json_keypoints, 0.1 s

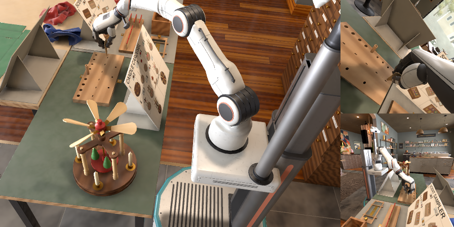R 677 -521 110, 1 -14 -99, 99 14 -1, 0, tips 23 58 176, 30 80 177, 5 76 175, -14 57 94, -30 56 85. Base. Camera 286 770 1059, 1 -68 -74, -99 -10 9
{"arm": {"points": [675.0, -504.0, 229.2, 666.8, -522.2, 110.5, 686.6, -519.4, 110.4], "thumb": [22.6, 57.9, 176.1], "index": [30.1, 80.2, 177.3], "middle": [5.1, 76.1, 174.9], "ring": [-14.1, 57.1, 93.8], "little": [-30.4, 55.7, 84.9]}, "base": [0.0, 0.0, 0.000]}

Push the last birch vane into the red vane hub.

{"arm": {"points": [674.2, -503.9, 235.0, 665.9, -522.1, 116.2, 685.7, -519.3, 116.1], "thumb": [22.6, 62.9, 174.8], "index": [29.9, 77.1, 176.3], "middle": [5.4, 73.5, 173.8], "ring": [-14.2, 57.1, 93.8], "little": [-29.9, 55.6, 84.1]}, "base": [0.2, 0.0, 0.000]}
